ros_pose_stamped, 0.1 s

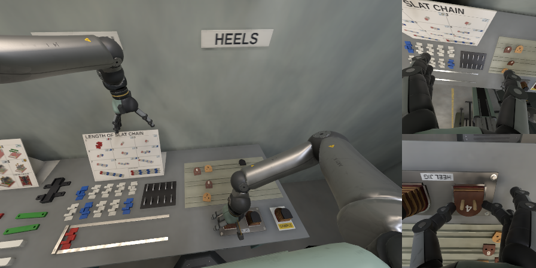R 296 -175 844, 0 0 -100, -6 100 0, 45, tips 0 -33 145, 23 78 145, 0 30 146, -23 77 145. L 640 221 1197, 0 0 -100, 0 -100 0, 126, tips 0 76 145, 23 -74 147, 0 -74 147, -23 -74 147. Base. Camera 137 -12 1593, 71 -10 -69, -14 -99 0
right_pose: {position: {x: 0.2964, y: -0.1754, z: 0.8444}, orientation: {x: 0.028, y: -1.000, z: -0.001, w: 0.001}}
right_gripper: {position: 0.0455}
right_thumb: {thumb_x: 0.0000, thumb_y: -0.0329, thumb_z: 0.1446}
right_index: {index_x: 0.0230, index_y: 0.0782, index_z: 0.1447}
right_middle: {middle_x: 0.0000, middle_y: 0.0303, middle_z: 0.1461}
right_ring: {ring_x: -0.0230, ring_y: 0.0775, ring_z: 0.1447}
left_pose: {position: {x: 0.6399, y: 0.2213, z: 1.1970}, orientation: {x: -1.000, y: 0.000, z: 0.001, w: 0.000}}
left_gripper: {position: 0.1261}
left_thumb: {thumb_x: 0.0000, thumb_y: 0.0757, thumb_z: 0.1449}
left_index: {index_x: 0.0230, index_y: -0.0741, index_z: 0.1465}
left_middle: {middle_x: 0.0000, middle_y: -0.0741, middle_z: 0.1465}
left_ring: {ring_x: -0.0230, ring_y: -0.0740, ring_z: 0.1465}
base: {forward: 0.0000, left: 0.0000, turn_left: 0.000}

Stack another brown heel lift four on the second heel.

right_pose: {position: {x: 0.2964, y: -0.1756, z: 0.8437}, orientation: {x: 0.028, y: -1.000, z: -0.002, w: 0.002}}
right_gripper: {position: 0.0466}
right_thumb: {thumb_x: 0.0000, thumb_y: -0.0333, thumb_z: 0.1441}
right_index: {index_x: 0.0230, index_y: 0.0778, index_z: 0.1449}
right_middle: {middle_x: 0.0000, middle_y: 0.0309, middle_z: 0.1460}
right_ring: {ring_x: -0.0230, ring_y: 0.0783, ring_z: 0.1445}
left_pose: {position: {x: 0.6399, y: 0.2211, z: 1.1969}, orientation: {x: -1.000, y: 0.000, z: 0.000, w: 0.000}}
base: {forward: 0.0000, left: 0.0001, turn_left: 0.000}
